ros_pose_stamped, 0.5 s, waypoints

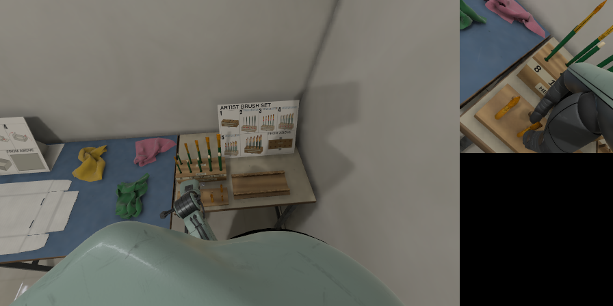R 241 407 821, 3 -2 -100, 61 80 1, 4, tips 19 40 148, 21 73 150, 8 52 89, -13 48 80. Base. Head 40 54. Camera 86 47 1677, 45 37 -81, 64 -77 0
pose: {position: {x: 0.2412, y: 0.4074, z: 0.8208}, orientation: {x: 0.319, y: 0.947, z: -0.003, w: 0.019}}
gripper: {position: 0.0035}
thumb: {thumb_x: 0.0194, thumb_y: 0.0399, thumb_z: 0.1483}
index: {index_x: 0.0211, index_y: 0.0729, index_z: 0.1502}
middle: {middle_x: 0.0081, middle_y: 0.0521, middle_z: 0.0891}
ring: {ring_x: -0.0131, ring_y: 0.0484, ring_z: 0.0799}
base: {forward: 0.0000, left: 0.0000, turn_left: 0.000}
head: {pan: 0.692, tilt: 0.951}

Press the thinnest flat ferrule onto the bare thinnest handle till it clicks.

pose: {position: {x: 0.2405, y: 0.4068, z: 0.8165}, orientation: {x: 0.319, y: 0.947, z: -0.002, w: 0.019}}
gripper: {position: 0.0000}
thumb: {thumb_x: 0.0194, thumb_y: 0.0439, thumb_z: 0.1483}
index: {index_x: 0.0211, index_y: 0.0679, index_z: 0.1502}
middle: {middle_x: 0.0081, middle_y: 0.0521, middle_z: 0.0893}
ring: {ring_x: -0.0131, ring_y: 0.0484, ring_z: 0.0800}
base: {forward: 0.0001, left: -0.0001, turn_left: 0.000}
head: {pan: 0.690, tilt: 0.951}
